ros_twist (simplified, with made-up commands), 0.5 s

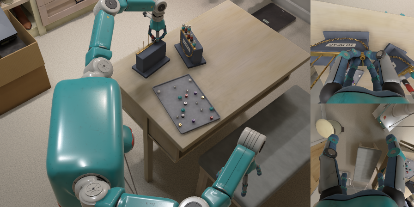R 528 -178 301, 0 0 -100, 0 100 0, 126, tips 0 -73 123, 72 0 123, 0 72 123, -72 0 123. L 321 720 138, 0 -1 -100, 5 100 -1, 16, tips 0 15 123, 14 0 123, 0 -14 123, -15 0 123. Base. Camera 173 -791 1514, 6 61 -79, 100 -8 1

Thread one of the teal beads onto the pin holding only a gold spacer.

right_twist: {linear: {x: 0.000, y: 0.000, z: 0.000}, angular: {x: 0.00, y: 0.00, z: 0.00}}
right_gripper: {position: 0.126}
right_thumb: {thumb_x: 0.000, thumb_y: 0.000, thumb_z: 0.000}
right_index: {index_x: 0.000, index_y: 0.000, index_z: 0.000}
right_middle: {middle_x: 0.000, middle_y: 0.000, middle_z: 0.000}
right_ring: {ring_x: 0.000, ring_y: 0.000, ring_z: 0.000}
left_twist: {linear: {x: 0.004, y: -0.010, z: 0.097}, angular: {x: 0.00, y: 0.00, z: -0.07}}
left_gripper: {position: 0.037}
left_thumb: {thumb_x: 0.000, thumb_y: 0.018, thumb_z: 0.000}
left_index: {index_x: 0.016, index_y: 0.000, index_z: 0.000}
left_middle: {middle_x: 0.000, middle_y: -0.016, middle_z: 0.000}
left_ring: {ring_x: -0.015, ring_y: 0.000, ring_z: 0.000}
cmd_vel: {linear: {x: 0.000, y: 0.000}, angular: {z: 0.000}}
